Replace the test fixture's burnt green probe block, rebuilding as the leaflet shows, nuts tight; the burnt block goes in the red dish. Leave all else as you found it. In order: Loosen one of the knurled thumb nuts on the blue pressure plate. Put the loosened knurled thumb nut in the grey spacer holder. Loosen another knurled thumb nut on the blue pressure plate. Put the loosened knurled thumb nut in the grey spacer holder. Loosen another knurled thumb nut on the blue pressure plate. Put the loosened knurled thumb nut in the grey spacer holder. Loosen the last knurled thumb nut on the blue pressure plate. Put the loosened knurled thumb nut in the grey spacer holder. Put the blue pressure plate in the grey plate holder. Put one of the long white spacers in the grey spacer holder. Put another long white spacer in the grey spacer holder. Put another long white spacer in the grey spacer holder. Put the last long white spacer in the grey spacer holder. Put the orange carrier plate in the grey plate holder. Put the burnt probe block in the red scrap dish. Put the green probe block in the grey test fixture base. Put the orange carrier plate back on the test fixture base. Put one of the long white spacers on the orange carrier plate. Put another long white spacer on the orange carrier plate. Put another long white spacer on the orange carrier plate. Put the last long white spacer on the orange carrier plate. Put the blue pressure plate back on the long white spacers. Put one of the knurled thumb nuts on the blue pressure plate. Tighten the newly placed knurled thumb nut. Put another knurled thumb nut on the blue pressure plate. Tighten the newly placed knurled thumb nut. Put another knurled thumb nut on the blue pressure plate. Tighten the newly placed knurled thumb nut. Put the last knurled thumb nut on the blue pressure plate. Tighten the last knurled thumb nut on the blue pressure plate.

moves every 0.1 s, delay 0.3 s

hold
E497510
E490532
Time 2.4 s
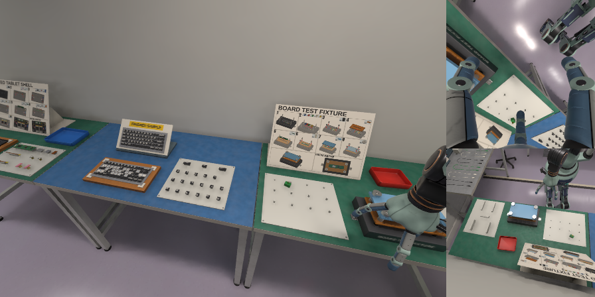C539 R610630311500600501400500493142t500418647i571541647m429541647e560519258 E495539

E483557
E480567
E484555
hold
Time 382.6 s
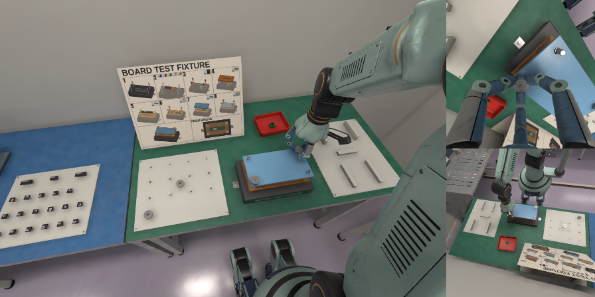C556 R561634336500600500405500470021t500483646i517509646m484510646e550514272 E490556

R500499500500560500500
R500499500500560500500
R499499500500559500500
R499499501500559499500
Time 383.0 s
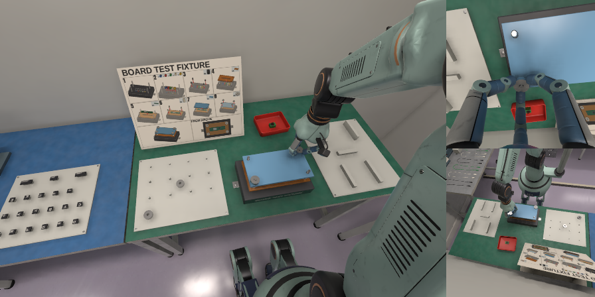C556 R562634336500600500417500555020t500483646i517509646m484509646e550514272 E490556

R500499501500559499500
R500499501500559500500
R500499501500559500500
R500499501500560499500
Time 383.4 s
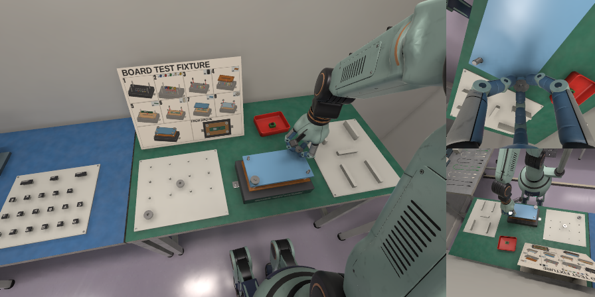C556 R561634336500600500503500600020t500483646i517508646m484509646e550514272 E490556

R500499501500559499500i474488484m523487485
R501499501501559499500
R501499501501560499500
R501499501500560500500
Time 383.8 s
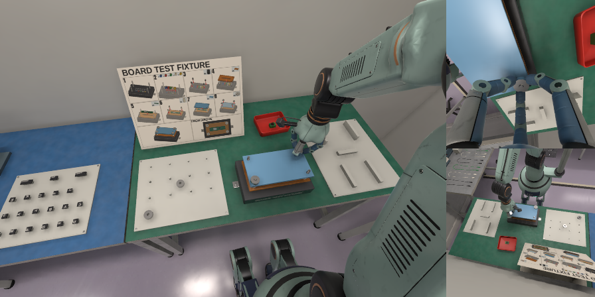C556 R561634335500600499580500560020t500483646i517508646m484509646e550514272 E490556

R501499501500560500500
R501499501500559499500t501520489i473490484
R502499501500560499500
R502499501500560499500t501520489i472492484m521484485
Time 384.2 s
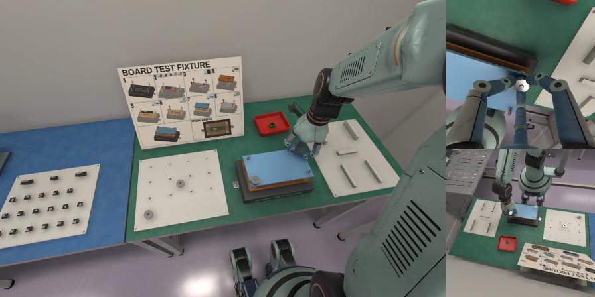C556 R561634335500600500597500475020t500483646i518508646m485510646e550514272 E490556

R502499501500546499500
R503499500500523500500t501520489m519482486
R501499499500506500500t501519489i472497485m519478484
hold
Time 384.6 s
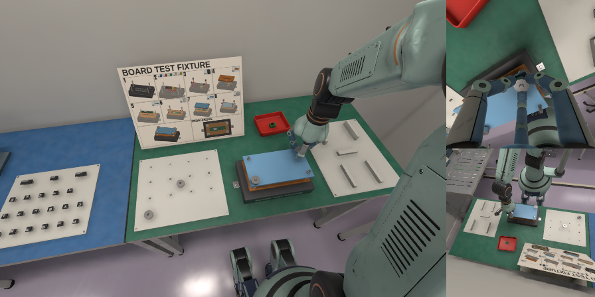C556 R561634336500600500544500410020t500483646i518505645m487513645e550514272 E490556

Rt501519490i473500486m519476484
Rt501510496i486497494m512489494
R500499499500498500500t500499500i500499500m501500500
R500499499500497500500t500498500i502501500m498501500
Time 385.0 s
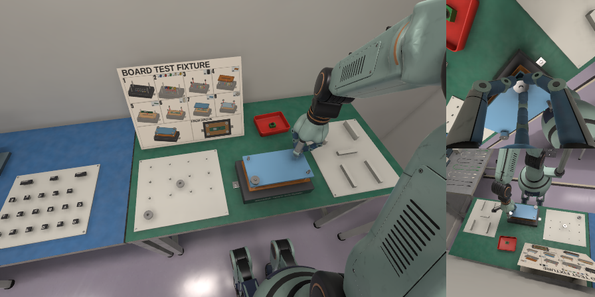C556 R561634336500600500533500406019t500484645i517503645m486514646e550514272 E490556

R501498499t500496500i503503500m496502500
R501494499500498500500t500491500i506507500m491503500
R500487500t500490500i506509501m491501500
R493483498500495500500m493499500
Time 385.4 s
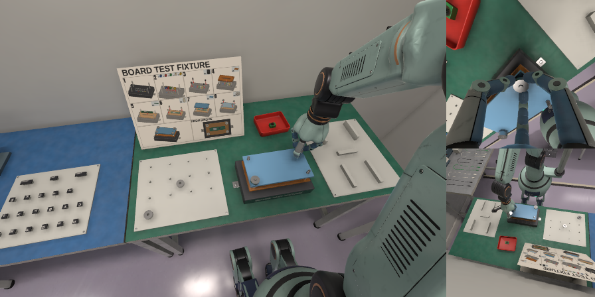C556 R561633336500600500535500406024t500481646i519503645m485515646e550514272 E490556

R482483493500487500500t500497500i502505501
R468488488500478500500
R455495483500471500500
R446499480499467500500i500501500
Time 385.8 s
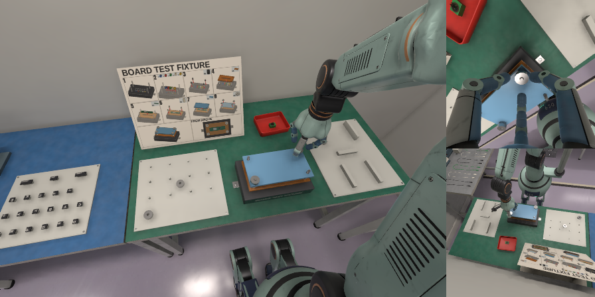C556 R558627335500600500545500411041t500471646i525512646m476515646e548511266 E490556

R444499478499466500500
R444500478500466501500
R443500478500465501500
R443500479499465501500
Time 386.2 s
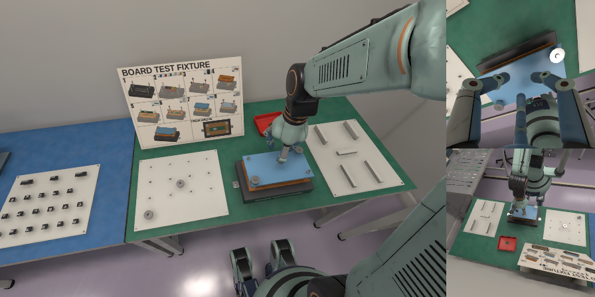C556 R536625326501600500580499441042t500471646i525514646m475515646e546509259 E490556

R443500479499465502500
R443501479499465502500
R444501479499466501500
R443500479499465501500
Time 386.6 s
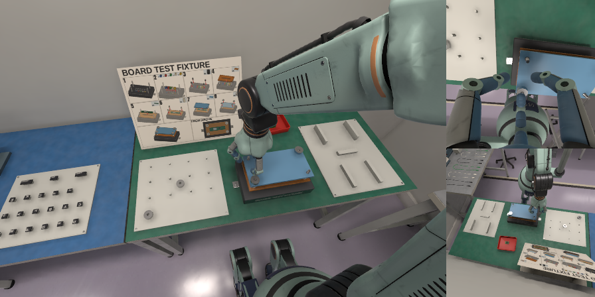C556 R511625317501600500599499490042t500471646i525514646m475515646e544509257 E490556

R442500479499465501500
R442501479499465502500
R443502479499466502500
R443503478499466501500
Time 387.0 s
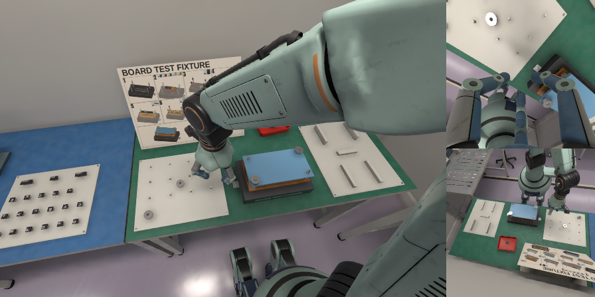C556 R490625309501600500594499535042t500471646i525514646m475515646e539510260 E490556

R443506479499466501500
R444513480499465501500
R446521480499465501500
R453530482499465501500
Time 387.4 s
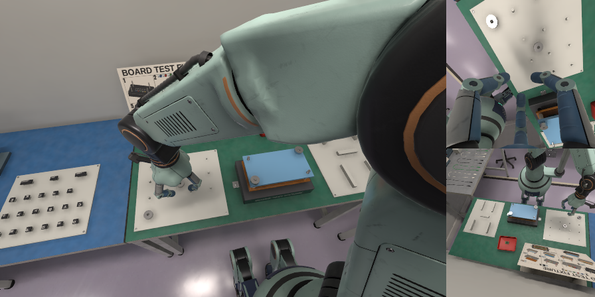C556 R462626299501600500560499580042t500471646i525514646m475515646e524515265 E490556

R462540486499465501500
R473543491499469502500
R486539495500474502500
R495526498500483501500
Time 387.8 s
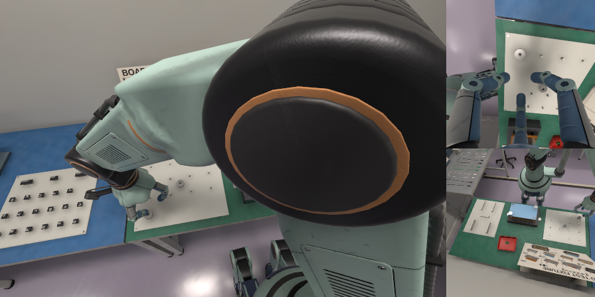C556 R442639292501600500511500599042t500471646i525514646m475515646e506524268 E490556

R499512499500492501500
hold
hold
hold
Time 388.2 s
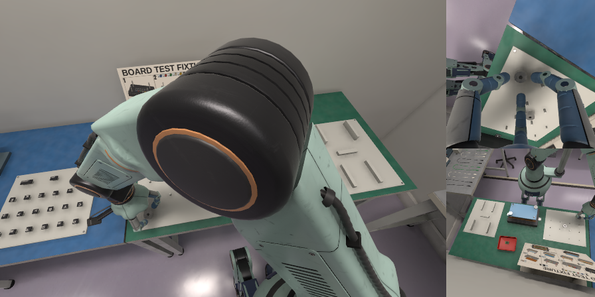C556 R438650290500600500484500599042t500471646i525514646m475515646e499530270 E490556

R500508501
R500515501
R500516500
R500512500
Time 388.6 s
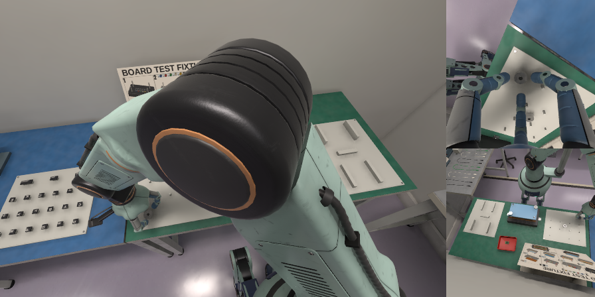C556 R438652290500600500484500599042t500471646i525514646m475515646e499530271 E490556

R500506500
hold
hold
hold
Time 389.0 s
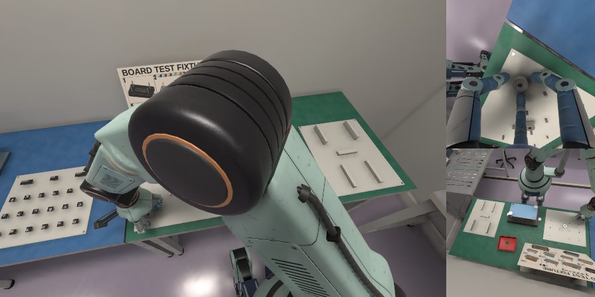C556 R438657290500600500484500599042t500471646i525514646m475515646e496532272 E490556

Rt500511500i490494500m509494500
hold
Rt500508500i494497500m506496500
Rt500505498i492496497m507495497
Rt500512494i483491490m516490491
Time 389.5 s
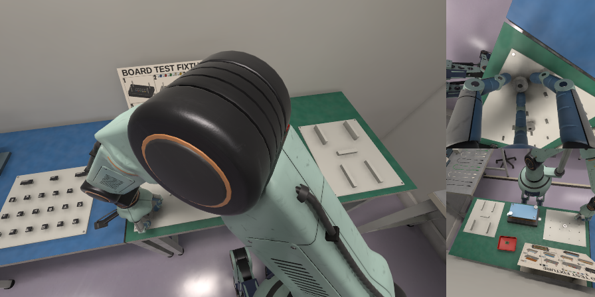C556 R438657290500600500484500599028t500479646i519511647m481511647e496532272 E490556

Rt500519490i475485483m524486484
R500498500t500519490m524486484
R500493500i478486485
R501483500500494500500m523487486
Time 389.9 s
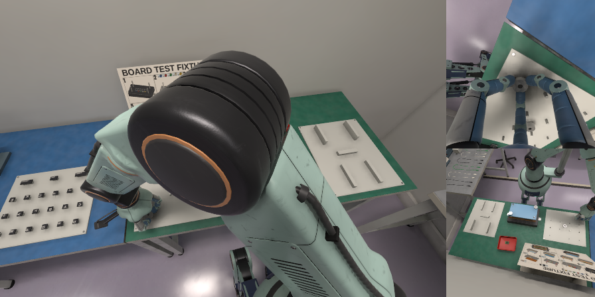C556 R438657290500600500484500599021t500481646i515509645m484509645e496532272 E490556

R502472501500483500500t500519490
R508461504500471500500i478485486
R517453509500462500500
R528453514499456499500
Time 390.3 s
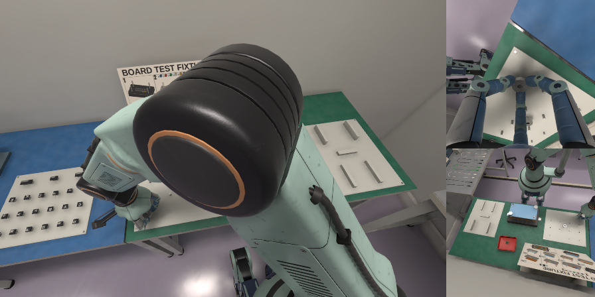C556 R438650290500600500472500596020t500481646i515509645m485509645e500529270 E490556

R538460519499455499500
R546470523500455500500
R551480525500455500500
R554489526500454499500
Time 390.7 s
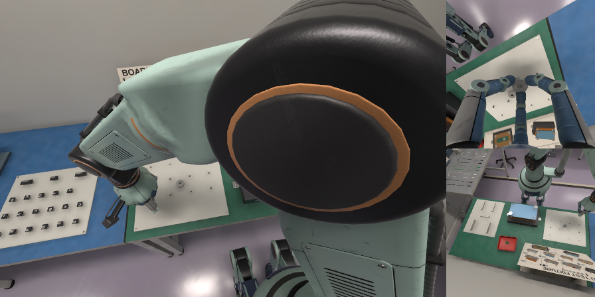C556 R450630296500600500421500561020t500481646i515509646m485509645e516519267 E490556

R554495526500454499500i478485484m521486486
R555498527500455499500
R556499527500455499500
R556500527500454499500
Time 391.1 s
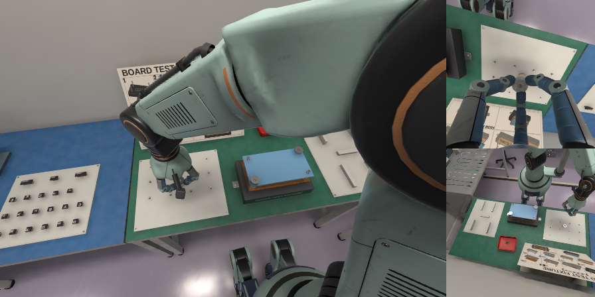C556 R470624306499600500400499505020t500481646i515509646m485509645e528514265 E490556

R556501527500453499500
R555501527501454499500
R555501527501454500500
R547505523500459499500
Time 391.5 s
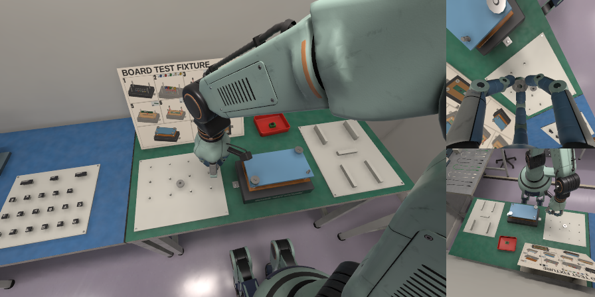C556 R494624317499600499420499440020t500481646i515508645m485509645e538511262 E490556

R534513517501465499500
R520514510501476499500
R509508504
Rt500520489i479485485m520485486
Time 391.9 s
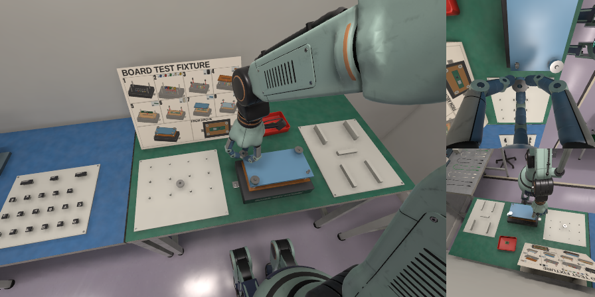C556 R517627328499600499477499403020t500481646i515508645m485509645e542511264 E490556

hold
hold
R500501499
hold
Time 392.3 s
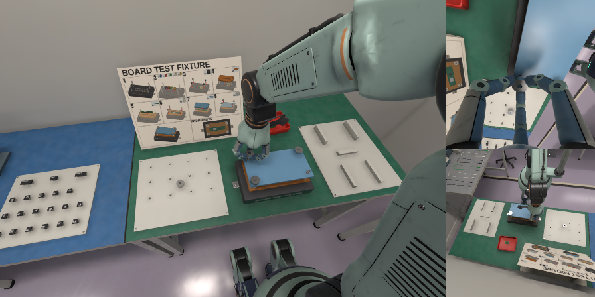C556 R519629329500600500486500401020t500481646i515508645m485509645e542511265 E490556

R500503499
R500504500
R500505500
R500504500
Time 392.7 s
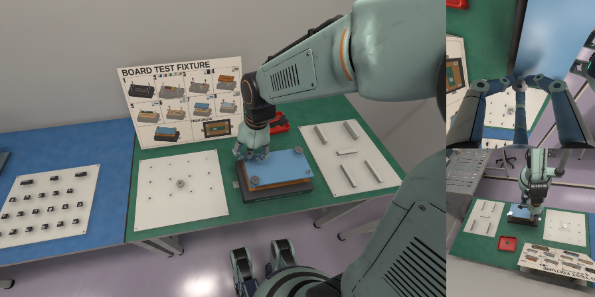C556 R519629328500600500486500401020t500481646i515508645m485509645e542511265 E490556

hold
hold
R500500500
hold
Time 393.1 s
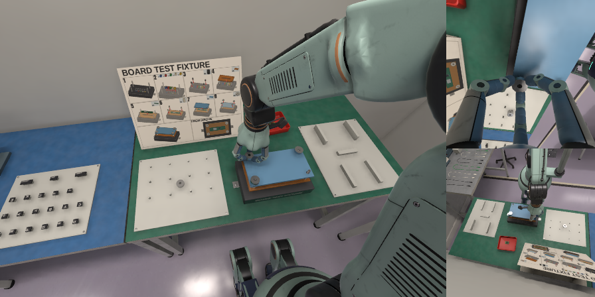C556 R519631328500600500486500401020t500481646i515508645m485509645e541512266 E490556

Ri480484486m520486487
R500502500
R500505500
R500505500
R500503500500504500500
R500501500500524500500
R500501500500547500500
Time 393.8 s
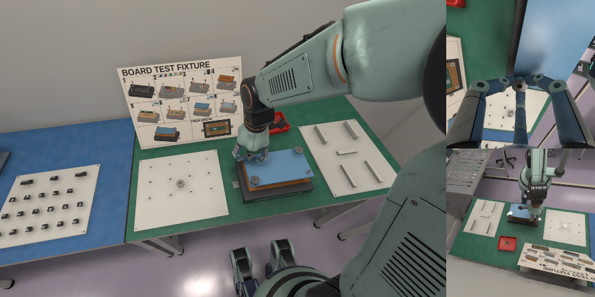C556 R519632328500600500486500401020t500481646i515508645m485509645e541512267 E490556

R500501501500557500500
R500501501500559500500
R500501501500559499500
R500501501500559499500
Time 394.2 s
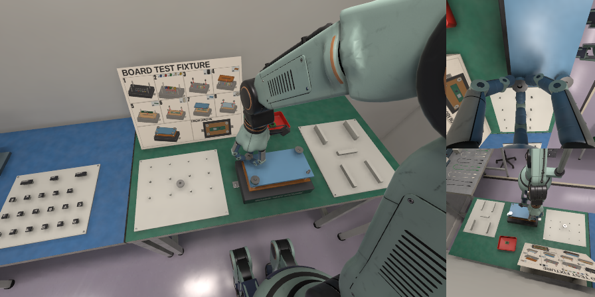C556 R519633328500600500442500418020t500481645i516508645m485509645e541512268 E490556

R500501501500560500500
R500501501500560500500i479484485m519484487
R501501501500559500500
R501501501500560500500
